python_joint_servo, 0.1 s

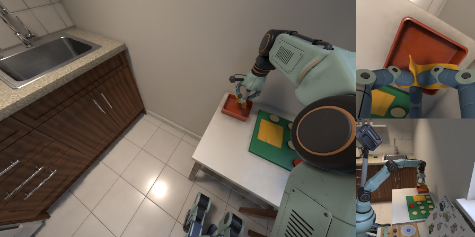R joints -19 31 57 -4 79 22, 577 182 90, 0 0 -100, 100 -5 0, 7, tips 0 -11 132, 10 6 132, -9 6 132. Torso joints 80. Base. Camera 66 246 514, 49 29 -82, 50 -86 0
arm.servo_j([-0.326, 0.539, 1.001, -0.075, 1.387, 0.380])
arm.gripper.move(0.007)
arm.move_thumb(0.000, -0.011, 0.132)
arm.move_index(0.010, 0.006, 0.132)
arm.move_middle(-0.009, 0.006, 0.132)
torso.move(0.080)
base.move(0.000, 0.000, 0.000)

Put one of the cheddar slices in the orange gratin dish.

arm.servo_j([-0.324, 0.534, 1.087, -0.076, 1.305, 0.384])
arm.gripper.move(0.000)
arm.move_thumb(0.000, -0.009, 0.130)
arm.move_index(0.007, 0.004, 0.130)
arm.move_middle(-0.007, 0.004, 0.130)
